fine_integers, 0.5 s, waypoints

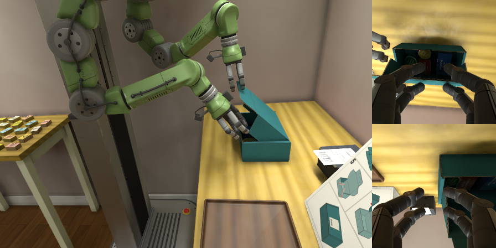R 426 -137 143, 61 -1 -80, 1 100 -1, 30, tips 18 -23 146, 18 23 147, -18 23 147, -18 -23 147. L 428 37 240, 15 -7 -99, 1 100 -6, 30, tips 18 23 147, 18 -23 146, -18 -23 147, -18 23 146. Base. Camera 366 -829 521, -15 88 -44, 99 12 -10
42556,-13670,14256,29,24915,-173,2956,1846,-2283,14646,1842,2274,14673,-1842,2339,14650,-1842,-2286,14657,42823,3715,23959,41,29852,-977,2964,1843,2299,14705,1842,-2265,14644,-1842,-2323,14661,-1842,2331,14647,0,0,0

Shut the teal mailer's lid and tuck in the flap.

48099,-18025,16204,33,27424,-230,2993,1853,-2314,14698,1842,2305,14681,-1842,2327,14655,-1842,-2277,14663,39985,3821,20418,53,29969,-980,2956,1843,2221,14682,1842,-2235,14644,-1842,-2330,14656,-1842,2317,14656,10,-2,0
